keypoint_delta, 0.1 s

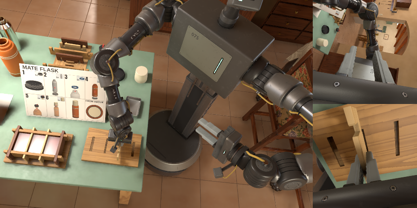R -12 1209 450, 0 100 0, -100 0 9, 7. L 244 688 326, -65 24 72, -7 -96 27, 32. Camera 1286, 12 86 50, 99 -14 0

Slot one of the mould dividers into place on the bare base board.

R498504499492500502507500500 L500500500
